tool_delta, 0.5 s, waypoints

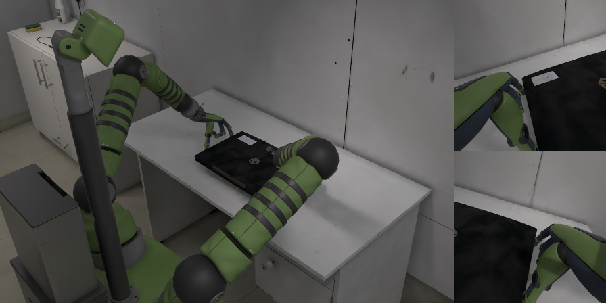R 178 1108 1479, -17 95 25, 79 -2 62, 84, tips 3 -27 139, 11 111 144, 6 33 81. L -79 1101 1764, 22 95 -21, -73 2 -69, 85, tips 4 27 140, 7 -111 142, 6 -34 81. Camera 1158, -3 54 84, 100 5 0

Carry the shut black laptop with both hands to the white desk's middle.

R602485539502505494499t523494499i521489502m500500500 L451505498500505502484t523495503i523515505m500500500
